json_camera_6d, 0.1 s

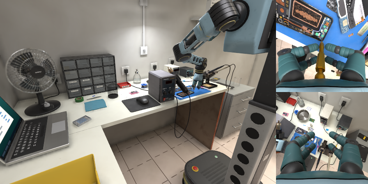R 575 -438 1136, -49 57 66, 62 -31 72, 35, tips 19 -26 131, 19 26 131, -19 26 131, -19 -26 131. L 471 -22 1134, 1 92 39, 53 -34 78, 12, tips 19 14 109, 19 -14 109, -19 -15 109, -19 14 109. Base. Camera 1214, -2 -92 -39
{"right": {"position": [0.575, -0.438, 1.136], "rotation": [-0.616, -0.764, 0.195, 0.616, -0.312, 0.723], "gripper": 0.035, "thumb": [0.019, -0.026, 0.131], "index": [0.019, 0.026, 0.131], "middle": [-0.019, 0.026, 0.131], "ring": [-0.019, -0.026, 0.131]}, "left": {"position": [0.471, -0.022, 1.134], "rotation": [-0.846, -0.198, 0.495, 0.533, -0.336, 0.776], "gripper": 0.012, "thumb": [0.019, 0.014, 0.109], "index": [0.019, -0.014, 0.109], "middle": [-0.019, -0.015, 0.109], "ring": [-0.019, 0.014, 0.109]}, "base": [0.000, 0.000, 0.000]}

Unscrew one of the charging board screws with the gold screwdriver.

{"right": {"position": [0.575, -0.438, 1.137], "rotation": [-0.615, -0.764, 0.194, 0.616, -0.312, 0.724], "gripper": 0.034, "thumb": [0.019, -0.025, 0.131], "index": [0.019, 0.026, 0.131], "middle": [-0.019, 0.026, 0.131], "ring": [-0.019, -0.027, 0.131]}, "left": {"position": [0.461, -0.016, 1.128], "rotation": [-0.330, -0.356, 0.874, 0.944, -0.141, 0.299], "gripper": 0.012, "thumb": [0.019, 0.014, 0.109], "index": [0.019, -0.014, 0.109], "middle": [-0.019, -0.014, 0.109], "ring": [-0.019, 0.015, 0.108]}, "base": [0.000, 0.000, 0.000]}
